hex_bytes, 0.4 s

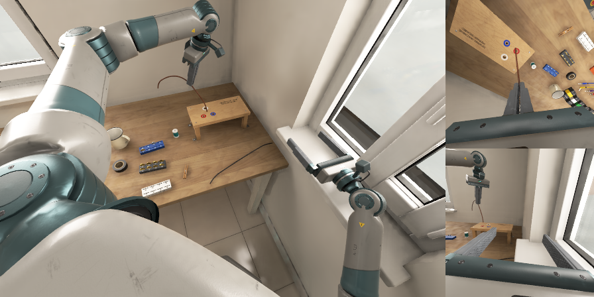R 303 491 430, -34 7 94, 94 8 33, 128. L -138 431 704, -33 93 15, -39 1 -92, 4. Camera 1490, 0 79 62, 100 0 0

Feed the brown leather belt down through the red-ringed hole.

8008008008008008000007D77ED8137F77F1831FD1
